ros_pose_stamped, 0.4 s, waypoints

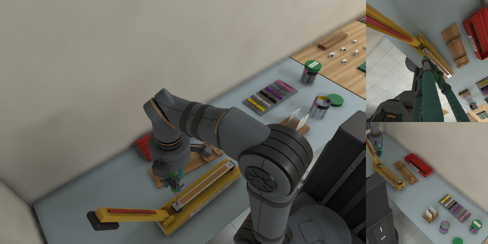R 264 -338 233, 0 0 -100, 4 -100 0, 31. Base. Camera 452 -4 924, -38 -54 -75, -80 60 -4
pose: {position: {x: 0.2638, y: -0.3375, z: 0.2326}, orientation: {x: 1.000, y: 0.022, z: 0.002, w: 0.001}}
gripper: {position: 0.0305}
base: {forward: 0.0000, left: 0.0000, turn_left: 0.000}

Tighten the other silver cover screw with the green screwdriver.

pose: {position: {x: 0.2637, y: -0.3379, z: 0.2266}, orientation: {x: 0.995, y: -0.097, z: 0.002, w: 0.002}}
gripper: {position: 0.0197}
base: {forward: -0.0001, left: 0.0000, turn_left: 0.000}
